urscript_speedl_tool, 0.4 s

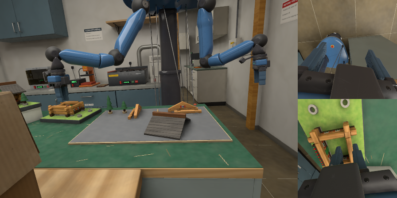R -456 158 796, 0 100 0, -28 0 -96, 26. L 622 161 901, 6 100 -6, -36 -4 -93, 94. Base. Camera 271, -2 23 97, 100 7 0

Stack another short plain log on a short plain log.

speedl(in_tool([0.234, -0.046, -0.020, 0.00, 0.01, -0.08]), a=5) # right
rq_move(207) # right
speedl(in_tool([0.000, 0.000, 0.000, 0.00, 0.00, 0.00]), a=5) # left
rq_move(0) # left
set_base([0.000, 0.000, 0.000])
